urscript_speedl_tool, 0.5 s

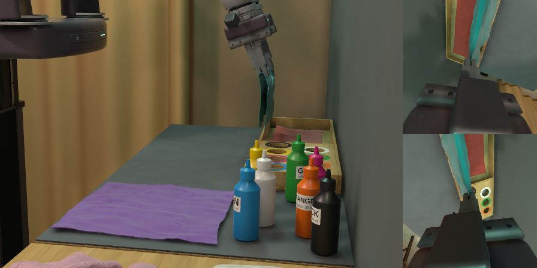R 139 151 1353, 35 94 -6, 92 -35 -17, 2. L 167 151 1509, 35 94 -6, -92 35 16, 2. Base. Camera 337, 0 21 98, 100 -1 0

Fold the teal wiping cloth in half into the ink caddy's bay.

speedl(in_tool([0.065, 0.117, 0.077, -0.31, 0.00, 0.00]), a=5) # right
rq_move(255) # right
speedl(in_tool([-0.065, -0.117, 0.076, 0.31, 0.01, 0.00]), a=5) # left
rq_move(255) # left
set_base([0.000, 0.000, 0.000])
